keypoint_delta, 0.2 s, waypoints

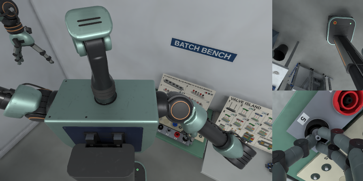R 382 1026 457, -4 100 3, -29 -4 96, 0, tips 0 -9 145, 12 9 147, -12 4 145. L -481 436 575, 0 100 0, 100 0 0, 126, tips 0 75 145, 12 -74 147, -12 -74 147. Base. Camera 1882, 1 75 66, 100 -1 0

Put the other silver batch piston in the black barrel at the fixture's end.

R500500500502500496499500504t500498500i500502499m500502500 L500500500 B500500500
